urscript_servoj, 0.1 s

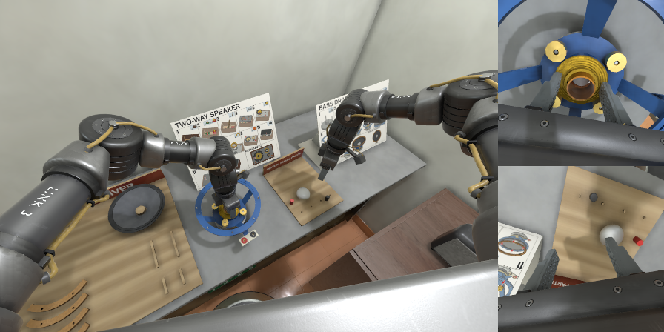R joints 87 40 -118 83 -60 1 83, 548 -369 132, 0 0 -100, -78 62 0, 70. L joints 78 -3 -118 77 -61 -6 104, 475 11 72, 0 0 -100, -93 -37 0, 56. Torso joints 877. Base. Camera 124 -11 766, 61 -9 -79, -15 -99 0
servoj([1.5254, 0.6948, -2.0671, 1.4454, -1.0457, 0.0239, 1.4420]) # right
rq_move(94) # right
servoj([1.3651, -0.0566, -2.0517, 1.3511, -1.0716, -0.1043, 1.8107]) # left
rq_move(124) # left
set_torso([0.877])
set_base([0.000, 0.000, 0.0000])

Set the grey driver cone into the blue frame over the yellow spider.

servoj([1.3756, -0.0506, -2.0444, 1.3674, -1.0803, -0.1029, 1.8184]) # left
set_base([0.000, 0.000, -0.0005])
